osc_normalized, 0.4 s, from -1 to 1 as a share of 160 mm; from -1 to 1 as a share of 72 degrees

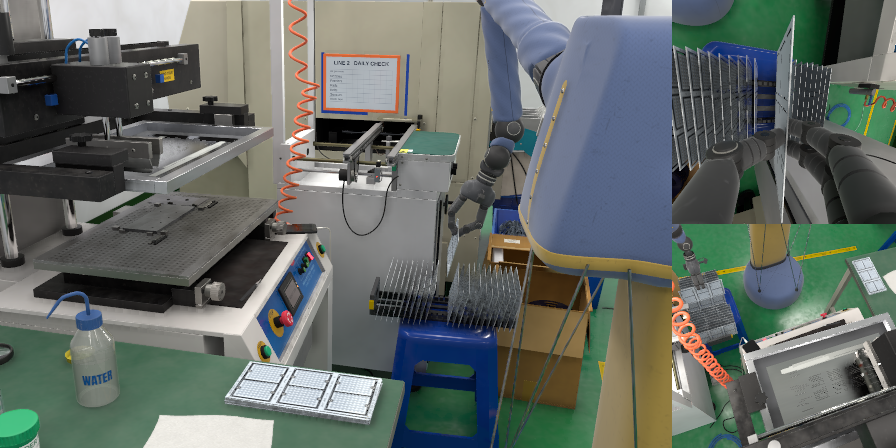R 272 -645 741, 39 -1 -92, 92 -5 39, 0, tips 0 -9 176, 15 9 178, -15 10 178. Camera 400 1358 1413, 13 -94 -32, -99 -14 1

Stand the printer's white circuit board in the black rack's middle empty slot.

[0.021, 0.004, -0.067, -0.004, 0.020, -0.007, 1.00, 0.000, 0.000, 0.000, 0.000, 0.000, 0.000, 0.000, 0.000, 0.000]
